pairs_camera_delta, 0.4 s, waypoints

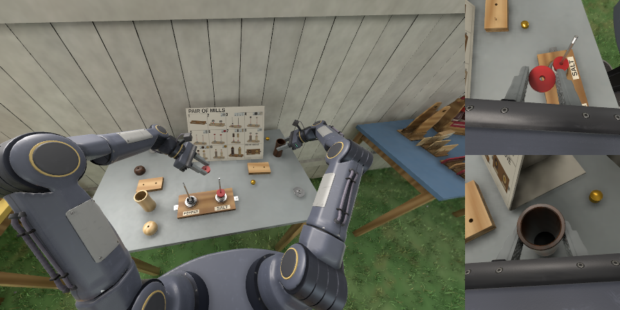R 275 -55 899, -66 30 69, 36 -69 63, 51. L -116 55 655, 70 53 47, -10 73 -67, 38. Base. Camera 697, 0 -68 -73

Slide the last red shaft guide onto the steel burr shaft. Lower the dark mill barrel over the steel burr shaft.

R: position x=+0 y=+0 z=+0 grip=-10 | L: position x=-61 y=-5 z=-62 rotation rx=-0.3 ry=+0.2 rz=+0.2 grip=-10 | base forward=+0 left=+0 turn_left=+0.0
